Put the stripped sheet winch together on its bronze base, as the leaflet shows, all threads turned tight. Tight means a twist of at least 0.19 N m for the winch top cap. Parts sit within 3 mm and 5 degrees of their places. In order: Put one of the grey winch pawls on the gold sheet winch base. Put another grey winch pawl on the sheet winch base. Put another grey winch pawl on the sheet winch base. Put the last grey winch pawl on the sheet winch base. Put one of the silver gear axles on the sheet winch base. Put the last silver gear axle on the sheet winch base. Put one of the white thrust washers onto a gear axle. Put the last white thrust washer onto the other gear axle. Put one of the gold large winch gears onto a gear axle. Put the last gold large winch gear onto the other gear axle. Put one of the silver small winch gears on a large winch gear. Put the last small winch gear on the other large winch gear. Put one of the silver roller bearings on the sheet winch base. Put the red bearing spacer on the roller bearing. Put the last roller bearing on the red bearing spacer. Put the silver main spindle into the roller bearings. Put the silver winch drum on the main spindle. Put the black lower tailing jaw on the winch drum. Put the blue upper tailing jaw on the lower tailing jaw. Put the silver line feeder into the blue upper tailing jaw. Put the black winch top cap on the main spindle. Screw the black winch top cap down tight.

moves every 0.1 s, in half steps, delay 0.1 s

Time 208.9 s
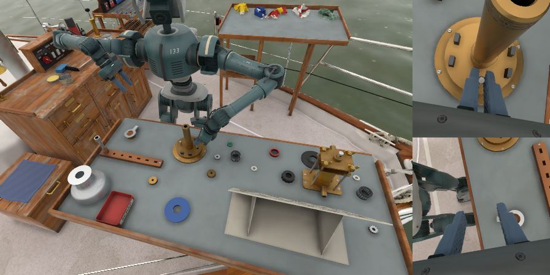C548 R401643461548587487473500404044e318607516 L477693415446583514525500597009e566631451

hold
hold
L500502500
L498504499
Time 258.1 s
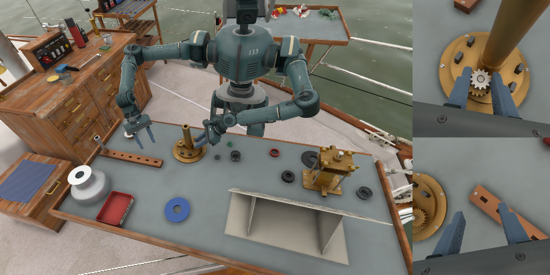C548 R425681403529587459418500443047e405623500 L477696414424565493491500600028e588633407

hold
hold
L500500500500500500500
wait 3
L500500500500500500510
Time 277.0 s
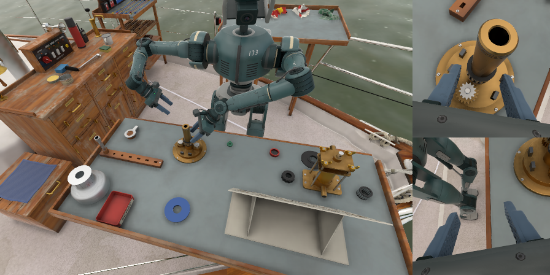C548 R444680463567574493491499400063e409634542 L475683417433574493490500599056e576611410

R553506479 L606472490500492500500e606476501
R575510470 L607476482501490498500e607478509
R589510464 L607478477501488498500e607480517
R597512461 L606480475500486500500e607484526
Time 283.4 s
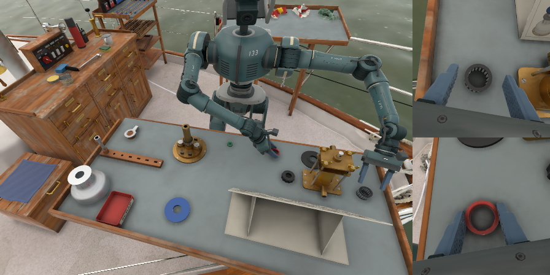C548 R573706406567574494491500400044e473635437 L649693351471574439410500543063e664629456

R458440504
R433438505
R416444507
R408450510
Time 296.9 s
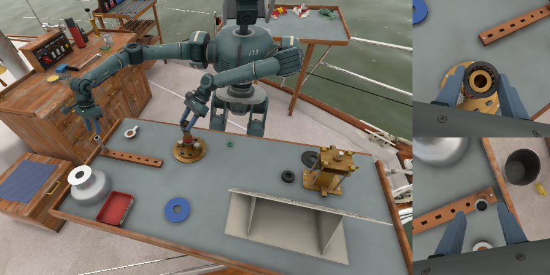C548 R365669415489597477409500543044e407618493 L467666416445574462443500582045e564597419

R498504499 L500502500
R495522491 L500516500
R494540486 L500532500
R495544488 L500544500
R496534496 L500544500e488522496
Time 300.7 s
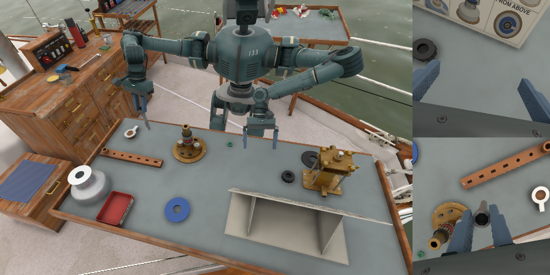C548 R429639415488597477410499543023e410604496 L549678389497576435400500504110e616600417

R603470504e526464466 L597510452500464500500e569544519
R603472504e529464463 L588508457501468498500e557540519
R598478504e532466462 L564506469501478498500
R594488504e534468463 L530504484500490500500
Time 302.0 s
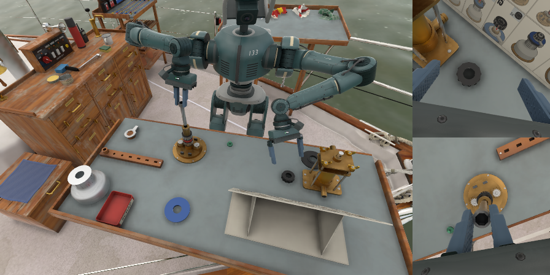C548 R468636416489597477409500542023e421592481 L573680376516577438403500474110e634611421

R499510502
R499512502
R499512502
R500510500
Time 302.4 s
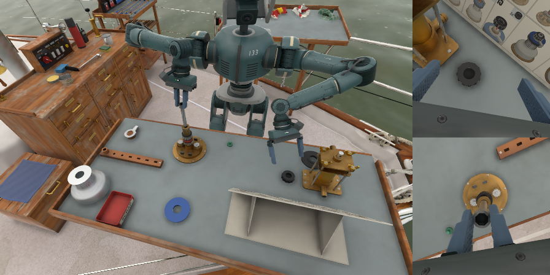C548 R468638416489597477409500542023e421593481 L573680376516577438403500474110e634611421

R500510500
R500510500
R500510500
R500510500
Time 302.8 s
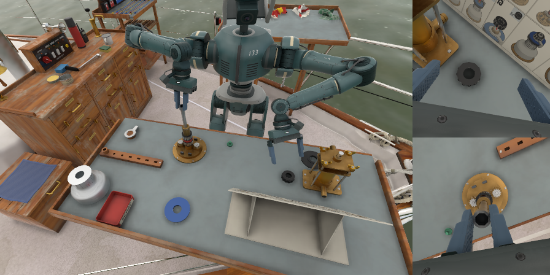C548 R468641416489597477409500542023e420594481 L573680376516577438403500474110e634611421

R500510500
R500506500
R499502502
hold
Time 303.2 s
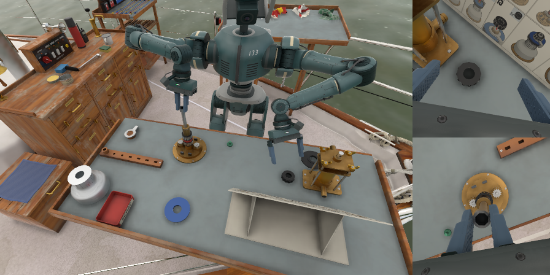C548 R468643416489597477409500542023e420595481 L573680376516577438403500474110e634611421

hold
R500516500
R500532500
R500544500
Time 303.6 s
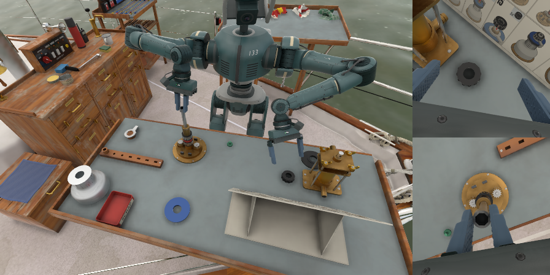C548 R468644416489597477409500542023e420595481 L573680376516577438403500474110e634611421

R500546500
R500548500
R500546500
R500546500e497512496
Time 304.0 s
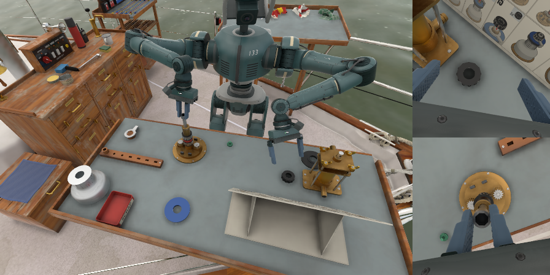C548 R468654416489597477409500542023e419599479 L573680376516577438403500474110e634611421

R500544500e497510496
R500536500
R500528500
R498520499
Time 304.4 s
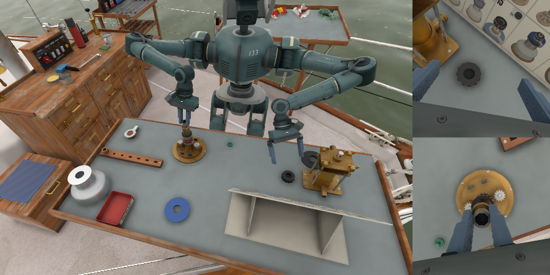C548 R468663416489597477409500542023e418602478 L573680376516577438403500474110e634611421

R498514499500500500510
hold
hold
hold
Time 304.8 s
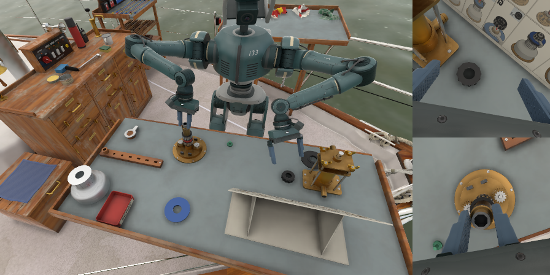C548 R468666416489597477409500542033e418603478 L573680376516577438403500474110e634611421

R500498500
R498486499
R493472496
R475470483497500501500
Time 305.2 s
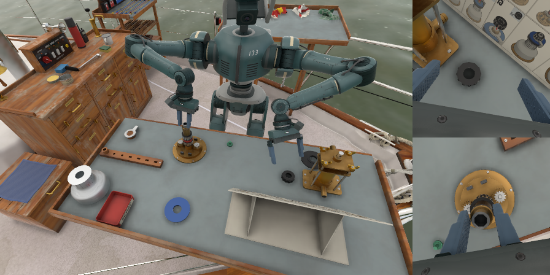C548 R467664416489597477409500543033e418603478 L573680376516577438403500474110e634611421

R457480470492500503540
R436496457491500505540
R424510451491500505540
R418522448489500504540e487518513
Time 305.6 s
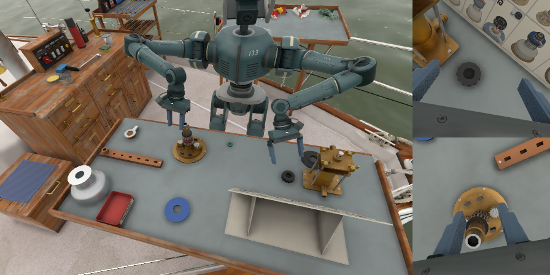C548 R457661409487595472409500543050e416604481 L573680376516577438403500475110e634611421

R418526448488500505540
R423524453488500505540
R430522456491500505536
R442518464491500505500
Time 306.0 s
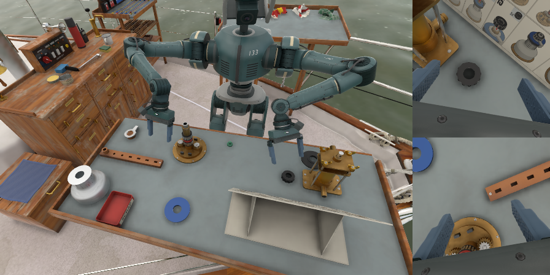C548 R441666398484592465409500542086e413608483 L573680376516577438403500474110e634611421

R455516473494500504500
R476508486496500503500
R492502494
hold
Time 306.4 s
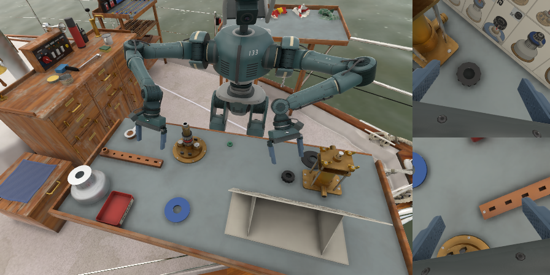C548 R433669394482591462410500543108e413611483 L573680376516577438403500474110e634611421

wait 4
R502498501
hold
hold
hold
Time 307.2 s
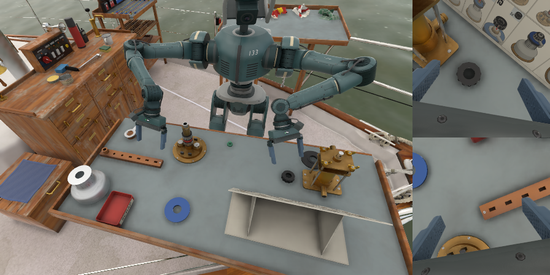C548 R433669394482591462410500543108e413611483 L573680376516577438403500474110e634611421

B501498500
B503493500
B505487500
R498502499 B508480500
B510473500
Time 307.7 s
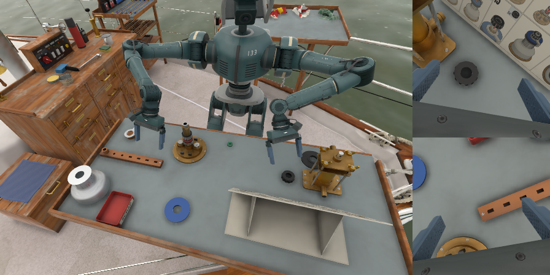C548 R430668393482591462410500543108e410611483 L571680376516577438403500474110e631611421

B512468500
B513466500
B514466500
B513466500
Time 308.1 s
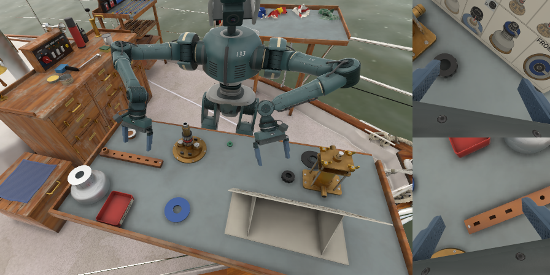C548 R417669392482591462410500543108e397611481 L557680375516577438403500475110e617611420

B512468500
B511472500
B509478500
B506485500
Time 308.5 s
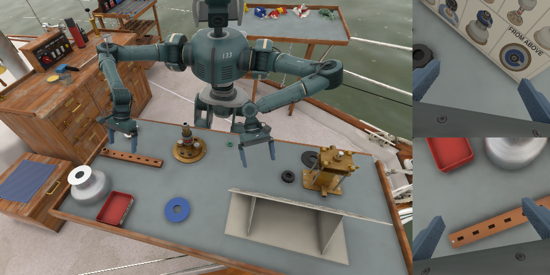C548 R402669391482591462410500543108e382611480 L543680373516577438403500474110e603611418

B503492500
hold
hold
hold
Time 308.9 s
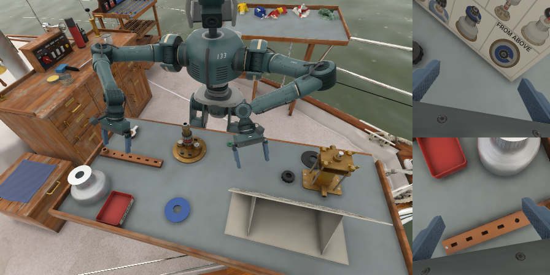C548 R398669390482591462410500543108e377611479 L538680373516577438403500474110e598611418

hold
hold
R481502488497500501500 L523510507
R460502473495500502500 L551520514500498500500e548528528
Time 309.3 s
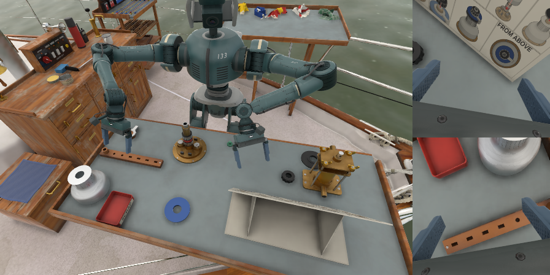C548 R398669390482591462410500543108e378611479 L538680373516577438403500475110e599611418

R442504464492500503500 L577530520e570544548
R434504458491500505500 L587534523500498500500e578554563
R425504454491500505500 L594536526500498500500e582554578
R424502451488500505500 L594534526500496500500e575554586
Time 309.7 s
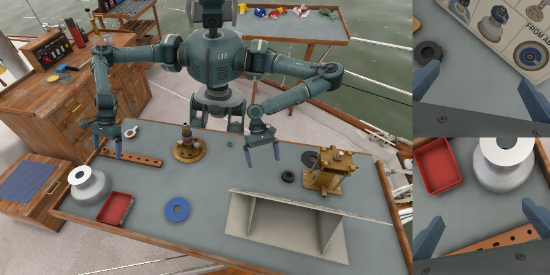C548 R387670383480588458410500543108e378613478 L552686376517577438404500473110e612619427

R422504450488500505500 L596534527e569548599
R423504453490500506500 L597534530501498498500
R430502456491500505500 L597530530
R444500464491500505500 L596524532
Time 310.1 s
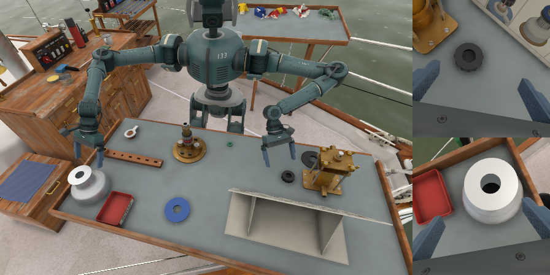C548 R370670373477584452410500543108e379616474 L573693382518577438404500471110e627629447

R466502479 L598518537
L597510539
L596504541500502500500
L595502543500504500500e497510628
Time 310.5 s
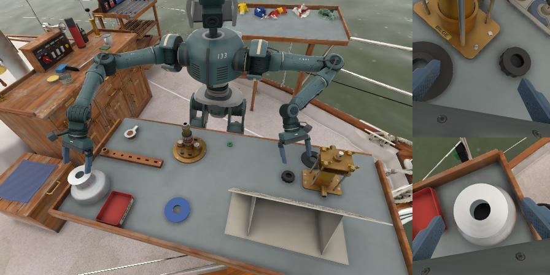C548 R363671368476582449410500543108e380618471 L593697389518577438404500472110e634633473

L588500539e490508611
L573500529500502500500
L543500517500502500500
R501500498
